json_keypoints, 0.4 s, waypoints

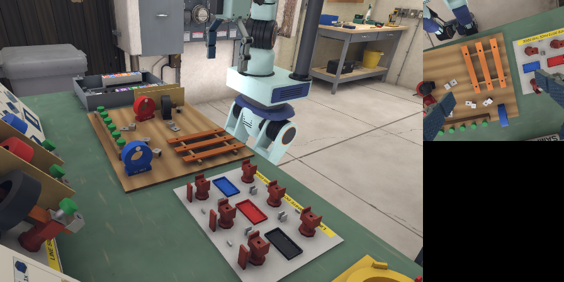R 345 223 293, 0 0 -100, 0 100 0, 138. Base. Camera 809 870 491, -49 -73 -48, -85 53 5
{"arm": {"points": [344.7, 222.8, 413.3, 344.7, 143.8, 293.3, 344.7, 301.8, 293.3]}, "base": [0.0, 0.0, 0.000]}

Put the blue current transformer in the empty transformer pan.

{"arm": {"points": [344.5, 222.9, 413.3, 344.6, 143.9, 293.4, 344.5, 301.9, 293.3]}, "base": [5.1, 58.2, 0.011]}
